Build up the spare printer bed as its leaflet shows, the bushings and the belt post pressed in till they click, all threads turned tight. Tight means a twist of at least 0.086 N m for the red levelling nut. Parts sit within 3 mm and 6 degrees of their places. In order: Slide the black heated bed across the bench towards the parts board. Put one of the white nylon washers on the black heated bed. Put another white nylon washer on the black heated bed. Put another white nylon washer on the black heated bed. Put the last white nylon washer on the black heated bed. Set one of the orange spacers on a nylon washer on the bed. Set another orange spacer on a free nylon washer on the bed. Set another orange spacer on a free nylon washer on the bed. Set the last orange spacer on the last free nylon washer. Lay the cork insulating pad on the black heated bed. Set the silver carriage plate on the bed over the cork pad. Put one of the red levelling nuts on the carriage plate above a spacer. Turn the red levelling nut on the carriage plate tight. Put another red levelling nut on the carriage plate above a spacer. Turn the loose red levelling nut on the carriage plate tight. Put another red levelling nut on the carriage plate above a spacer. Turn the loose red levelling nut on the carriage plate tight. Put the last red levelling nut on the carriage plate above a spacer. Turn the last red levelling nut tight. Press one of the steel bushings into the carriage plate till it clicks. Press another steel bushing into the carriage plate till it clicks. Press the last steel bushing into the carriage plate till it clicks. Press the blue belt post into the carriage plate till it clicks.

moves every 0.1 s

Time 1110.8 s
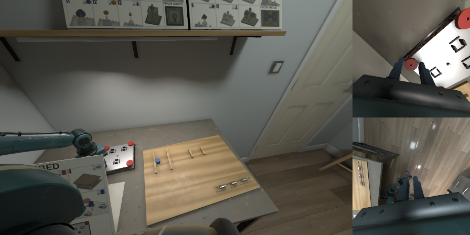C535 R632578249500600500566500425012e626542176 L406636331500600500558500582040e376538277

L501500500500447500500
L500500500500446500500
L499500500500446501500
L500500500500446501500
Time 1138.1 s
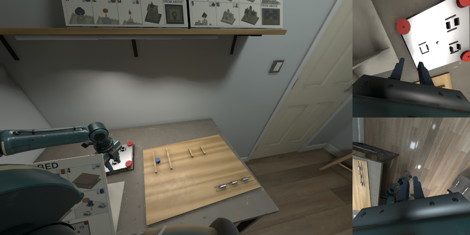C535 R632577249500600500566500425012e626542177 L429627331500600500536500593035e378546282

L558498501500513500500
L558498501500512500500
L557499500500512500500
L556499499500512500500
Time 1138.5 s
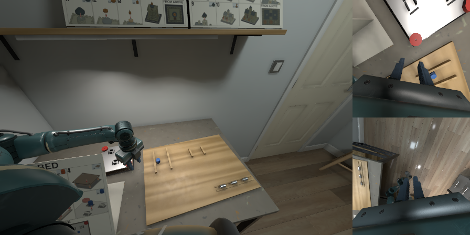C535 R632577249500600500566500425012e626542177 L454626331500600500552500585035e389559296

L556499497500512500500
L558499496500512500500
L557499495500512500500e544518528
L558499494500513499500
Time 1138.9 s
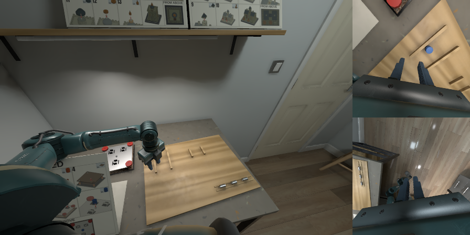C535 R632577250500600500566500425012e625542178 L477626331499600501566500575035e405569309

L559503493499513499500
L493503504499499500500
hold
hold
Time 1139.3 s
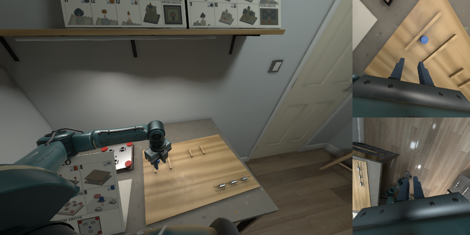C535 R631577249500600500566500425012e624542177 L481625331499600501568500573035e408570310

hold
hold
L498501501
Le500496502
hold
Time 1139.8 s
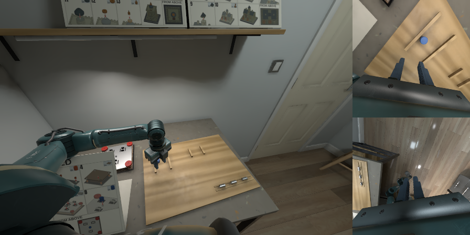C535 R632577249500600500566500425012e625542177 L481625331499600501569500573035e409569311

Le498491503
L499500499500500500500
hold
hold
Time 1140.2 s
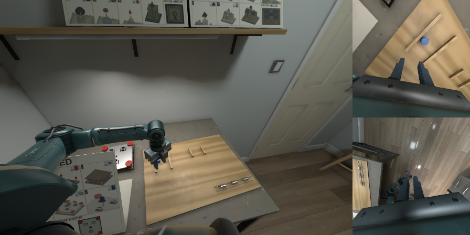C535 R632576249500600500566500425012e626542177 L481625331499600501569500573035e409567311

hold
L500500500
Le500491504
Le500482507
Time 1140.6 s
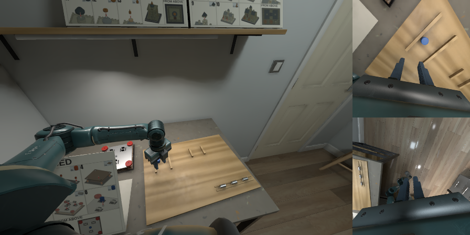C535 R632576249500600500566500425012e626541177 L481625331499600501568500573035e409565312

Le500477508
Le501476508
Le503477508
Le503478507
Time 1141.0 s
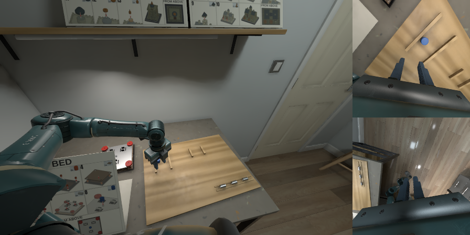C535 R632576249500600500566500425012e626542177 L481625331499600501569500573035e409555315

Le505477507
L500500500e506475507
Le506476506
Le506478505
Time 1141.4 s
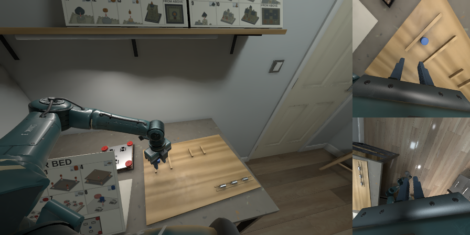C535 R632576249500600500566500425012e626542177 L481625331499600501569500573035e412546318

hold
hold
hold
L502500500
L513500497500503500500
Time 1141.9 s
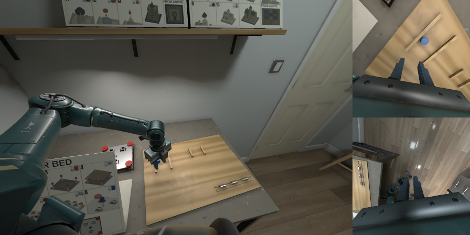C535 R632577249500600500566500425012e626542177 L482625331499600501569500573035e413543319

L526499493499506499500e522499510
L539499490499508499500e534500514
L547500489500510500500e544503515
L550501488500511500500e547505513
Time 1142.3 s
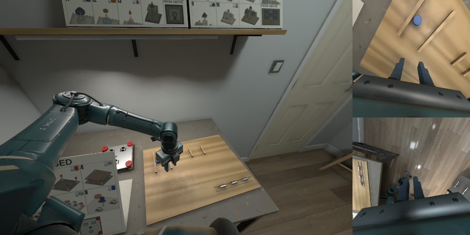C535 R632577249500600500566500425012e626542177 L497625327500600500576500565035e427543324

L550500487500511500500e549502510
L550501487500511500500
L550502488500511500500
L551502488500511499500
